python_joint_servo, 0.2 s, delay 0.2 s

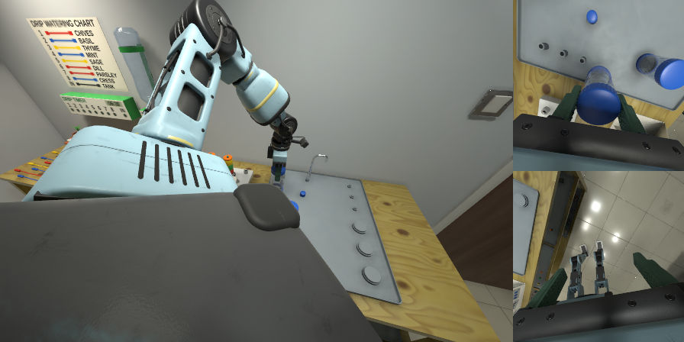R joints 105 39 -56 131 -71 116 -85, 325 -168 348, 0 0 -100, 0 -100 0, 110. L joints -13 134 -13 101 -47 41 147, 407 524 168, 0 1 -100, -53 -85 -1, 57. Torso joints 461. Base. Head 66 39. Camera 114 78 609, 32 71 -63, 91 -41 0
right.servo_j([1.835, 0.682, -0.975, 2.280, -1.246, 2.017, -1.488])
right.gripper.move(0.110)
left.servo_j([-0.223, 2.342, -0.225, 1.761, -0.817, 0.709, 2.572])
left.gripper.move(0.057)
torso.move(0.461)
base.move(0.000, 0.000, 0.000)
head.move(1.151, 0.686)

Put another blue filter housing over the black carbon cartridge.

right.servo_j([1.839, 0.681, -0.973, 2.280, -1.243, 2.019, -1.486])
left.servo_j([0.059, 2.290, -0.496, 1.742, -0.782, 0.806, 2.503])
left.gripper.move(0.049)
torso.move(0.460)
